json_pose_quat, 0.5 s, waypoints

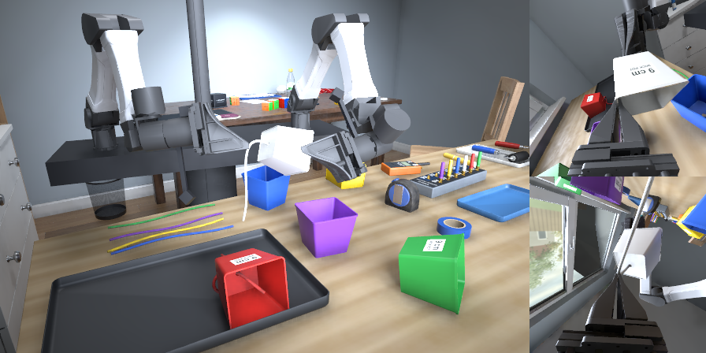R 473 10 183, 28 95 11, -93 29 -21, 2. L 494 135 170, 20 -97 -17, -90 -11 -43, 1. Camera 1145 -143 364, -90 26 -34, 29 96 -3
{"right": {"position": [0.473, 0.010, 0.183], "rotation": [0.639, -0.454, 0.488, 0.384], "gripper": 0.002}, "left": {"position": [0.494, 0.135, 0.170], "rotation": [0.286, 0.469, -0.604, 0.577], "gripper": 0.001}}

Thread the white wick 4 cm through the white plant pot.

{"right": {"position": [0.474, 0.016, 0.172], "rotation": [0.589, -0.486, 0.510, 0.396], "gripper": 0.000}, "left": {"position": [0.494, 0.135, 0.171], "rotation": [0.285, 0.469, -0.604, 0.578], "gripper": 0.000}}
